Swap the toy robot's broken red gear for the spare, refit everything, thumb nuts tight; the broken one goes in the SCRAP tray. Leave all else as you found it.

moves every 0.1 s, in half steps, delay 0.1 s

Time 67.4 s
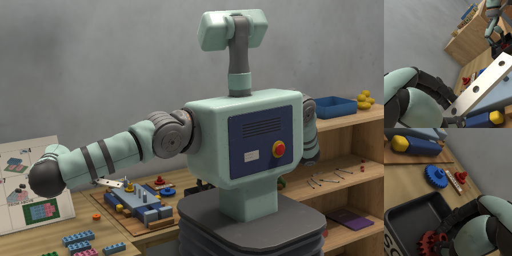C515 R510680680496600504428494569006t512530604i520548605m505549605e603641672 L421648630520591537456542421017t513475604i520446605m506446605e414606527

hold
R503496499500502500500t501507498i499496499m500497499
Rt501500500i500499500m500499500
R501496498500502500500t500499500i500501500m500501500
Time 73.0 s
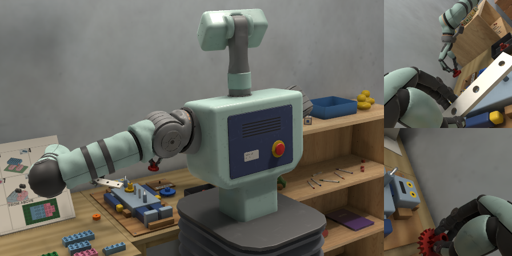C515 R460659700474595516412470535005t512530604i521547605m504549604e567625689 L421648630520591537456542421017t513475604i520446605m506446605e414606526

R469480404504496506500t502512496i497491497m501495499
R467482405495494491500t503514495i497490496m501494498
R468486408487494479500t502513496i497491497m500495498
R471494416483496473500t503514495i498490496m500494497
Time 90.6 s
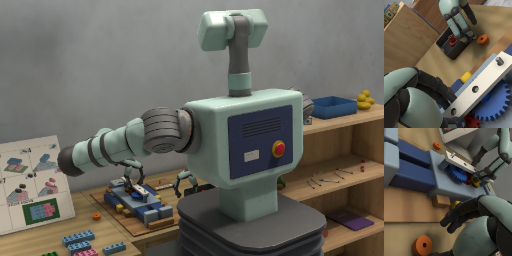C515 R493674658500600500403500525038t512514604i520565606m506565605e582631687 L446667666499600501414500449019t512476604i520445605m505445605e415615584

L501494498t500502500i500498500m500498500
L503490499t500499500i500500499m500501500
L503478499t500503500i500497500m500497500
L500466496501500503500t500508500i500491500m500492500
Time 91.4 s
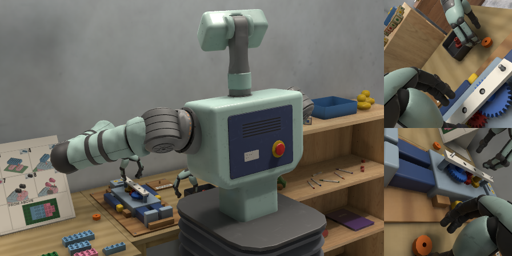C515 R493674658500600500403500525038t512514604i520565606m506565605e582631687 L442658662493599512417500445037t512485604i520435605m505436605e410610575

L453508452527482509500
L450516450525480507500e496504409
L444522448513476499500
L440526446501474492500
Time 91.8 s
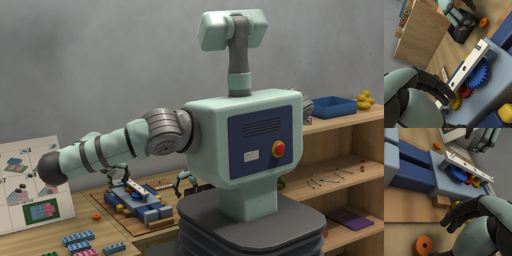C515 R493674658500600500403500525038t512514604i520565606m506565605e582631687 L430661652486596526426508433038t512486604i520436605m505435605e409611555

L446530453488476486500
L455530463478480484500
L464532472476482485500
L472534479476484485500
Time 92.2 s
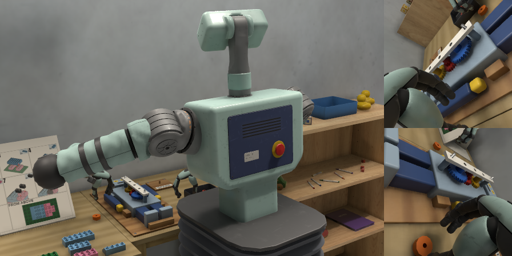C515 R493674658500600500403500525038t512514604i520565606m506565605e582631687 L419669643494599512439506421038t512486604i520436605m505435605e409610550

L478530484480490487500
L486522487486494492500
L494510493493496497500
hold
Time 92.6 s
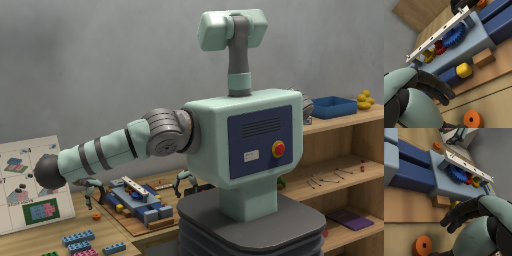C515 R493674658500600500403500525038t512514604i520565606m506565605e582631687 L416674640501600500444501417038t512486604i520436605m505435605e409611552

hold
R502514496t500501500i500498500m500498500 L503512499i500499500
R502530494t501505500i500497500 L501530498t501495499i500502500m500503499
R502534496t500501500i500499500 L503534499t501499500i500501500m500501500
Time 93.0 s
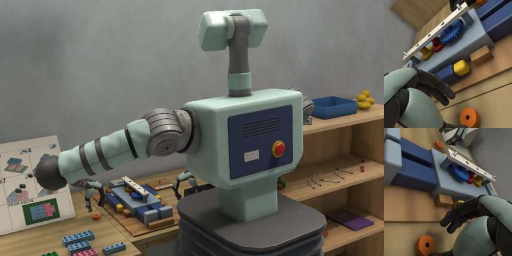C515 R493678658500600500403500524036t513515604i520563606m506564605e583632685 L415678640500600500444500417037t512485604i520436605m505436605e410613553

R501532498 L503530499t501494499i500502500m500503499
R503524499 L503524499t500501500i501500500m500500501
R503516499t500503500i500496500m500498501 L502516501t500499500i500502500m500502500
R503508499t500509500i500490500m500492501 L503508499t500495500i500507500m500507500
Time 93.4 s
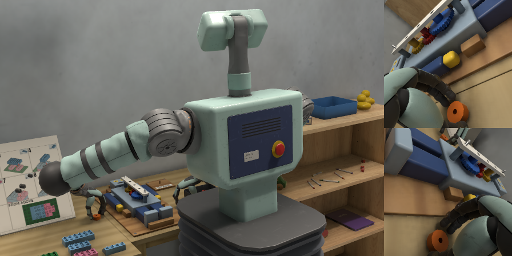C515 R493684658500600500403500525034t513516605i520563606m506563605e583635683 L415684640500600500444500417033t513483604i520437605m505438605e411617554

R503504499t500512500i500488500m500488500 L503502499t500490501i500511501m500511500
Rt500506499i499497499m499497499 Lt500499500i500500501m500501500
Rt501512497i499495498m499495498 Lt500493499i500502499m500503499
R502498501t502520493i498492497m499493496 Lt501485495i499505497m500505497
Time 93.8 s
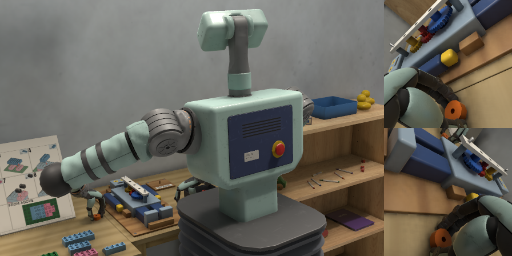C515 R493685657500600500403500525022t512522605i520556605m505557605e583635683 L416685640500600500444500417024t513479604i520442606m506443605e411617554

Rt501513496i499493498m500494498 Lt502481494i499508497m499509496
Rt501513497i499492498m500494498 Li499508498
Ri499491498 Lt501483495i499510498m499510497
R503496499
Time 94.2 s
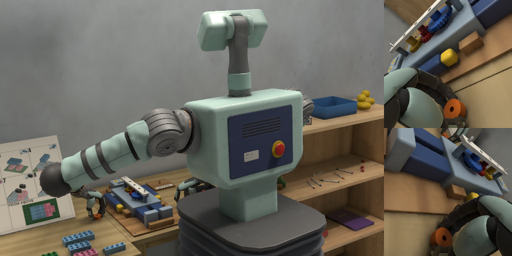C515 R493685658500600500403500525020t512523604i520556605m505556605e583635683 L415685640500600500444500417020t513476604i520443605m505444604e411618554

Rt501513496i499492498
hold
hold
R503480499 L503482499
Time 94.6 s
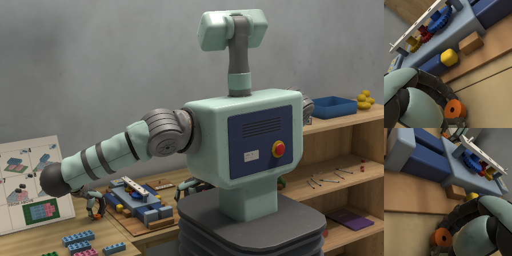C515 R493685658500600500403500525020t512523604i520556605m505556605e583635683 L415685640500600500444500417020t513476604i520444605m505445605e411618554

R503458499 L503462499
R499434497501498503500 L502438501502498501500
R491416496504498511500 L504422506505496504500
R468420488508498521500t502514496m500494498e476486509 L516426524512488507500
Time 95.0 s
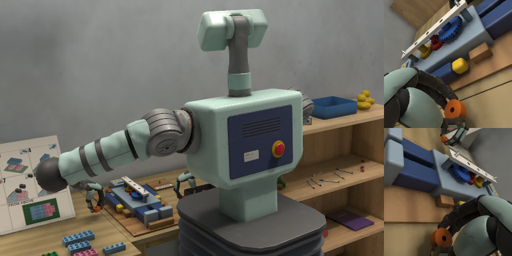C515 R492672657496600501403496524020t512523604i520556605m505556605e582631686 L416673640499600502445501416020t513476604i520444605m505445605e409611552

R442434477510496526500t502516495i498491497m500493497 L526440546519478511500
R420448472508494521500t502514496m500494498 L531456559522474509500
R408458471505492509500i499492498 L533466564521472507500
R403468472498492490500t502516495i499491498m500493498 L536468572514470502500
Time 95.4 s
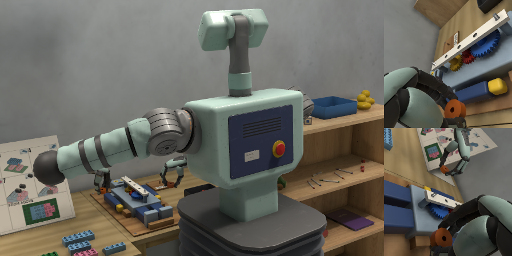C515 R475660652483598507403482519020t512523604i520556605m505556605e567631685 L422663653490598515461511408020t513476604i520444605m505445605e408609554

R407480473491494476500t502518494i499490497m500492497 L537470577508468497500
R427494477491496476500t502519494i498489497 L537474577499466491500
R452504484494496484500 L537478577492468488500
R479504493497498492500 L537484575486472487500
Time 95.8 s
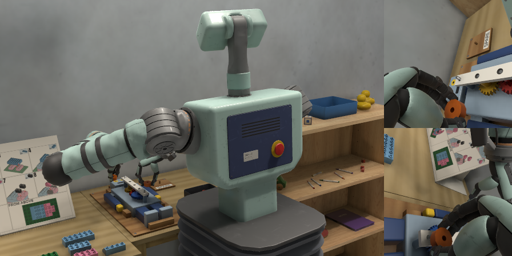C515 R458659648499600501401499516019t512524604i520556605m505556605e546625681 L429658670493599513485512402020t513476604i520444605m505445605e411615570

L535494570482476486500
Rt501513496i499492497m500495498 L528504556485480489500
L520508539490486493500
L509504519
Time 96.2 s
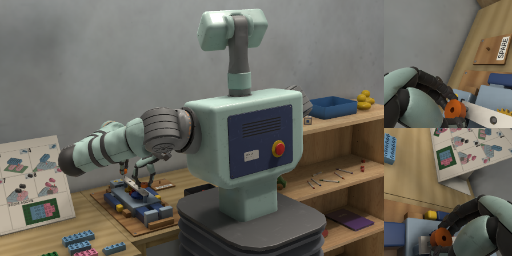C515 R458659648500600500401500516020t512523604i520556605m506556605e545625681 L435659682500600501501501400020t513476604i520444605m505445605e416615587

Ri499492498
L502496496500500500500
hold
L503498499
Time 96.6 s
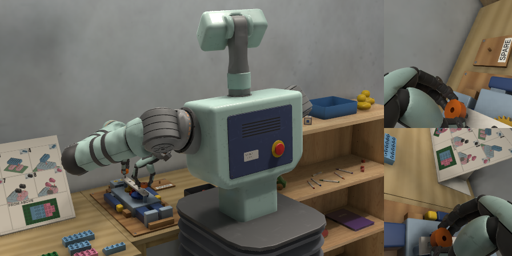C515 R457659648500600500401500516020t512523604i520556605m506556605e545625681 L436659683500600500502500400020t513476604i520444605m505445605e417615588

Lt500482494m501508497
hold
R503500499498500499500 L502498501
R503502499497500497500 L502502501499500502500
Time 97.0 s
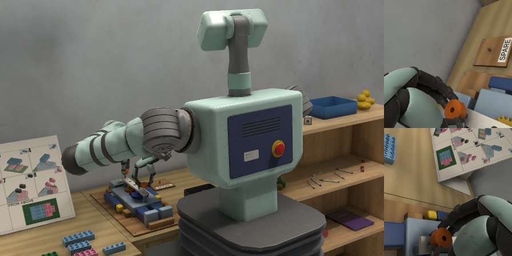C515 R458659648500600500401500516020t512523604i520556605m506556605e545625681 L436659683500600500502500400020t512476604i520444605m506444605e417615588

R503504499497500497500 L502504501
R503506499 L502504501
R503506499 L503504499
R503506499 L503506499
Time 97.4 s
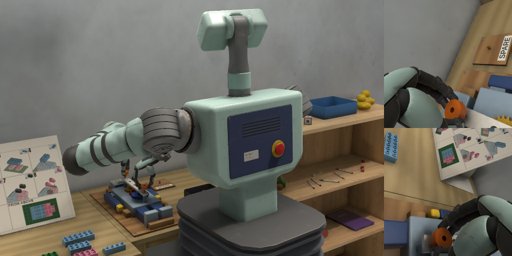C515 R458661648502600498401502516020t512523604i520556605m506556605e545625681 L435661683500600500502500400020t512476604i520444605m506444605e417616588

R503506499 L503506499
R503504499 L503504499t503482494
R503502499 L503502499
R503500499
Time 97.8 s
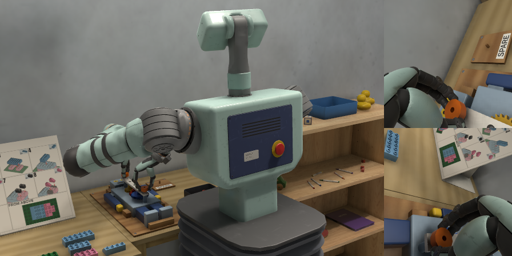C515 R458663648502600499401502516020t512524604i520556605m506557605e545626680 L436663683500600500502500400020t512476604i521444605m506444605e418617588

Rt503513497
R503498499 L503498499
hold
Rt501507498i499496499m500497499
R501498498503498503500t499500500i500500501m500500501 L504498502500502500500
R500496500503494503500t500499500i500501500m500501500 L506496502500504500500
R500496500502492501500t500499500i500502500m500502500 L504496500500506500500
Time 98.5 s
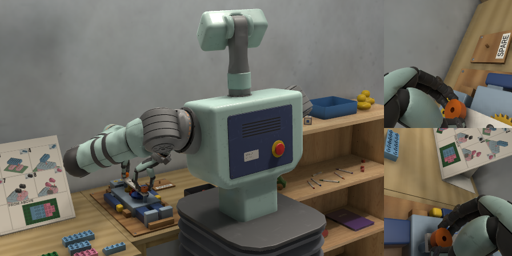C515 R457663648500600500401500514022t512522604i520557606m506557605e546626680 L436663683500600500501500400020t512477604i521444605m506445605e418617589

R500498500500484500500t500499499i500503499m500503499 L504498502500514500500
R502498501500472500500t500498500i500503500m500503500 L504496502500524500500
R504498500500446500500t500493500i500507500m500506500 L504496500500542500500
R503498499500416500500t501493500 L504498500500566500500
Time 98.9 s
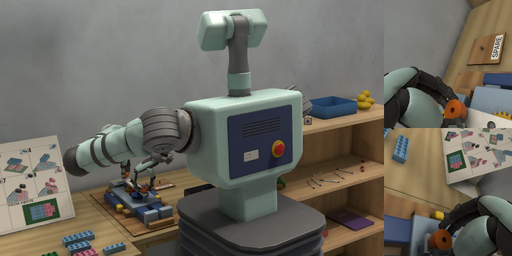C515 R457663648501600500400501496028t512519604i520559605m506560605e546623683 L436663683500600500486500401020t513477604i520444605m506445605e417616589

R502496501500398500500t501495500 L504498500500580500500
R502494501499390502500 L504498500500586500500
R502494501497390501500t500505500i500498500m500499500 L504498500500586500500
R503496499498390499500t501512498i499495499m500495499 L504498500500586500500
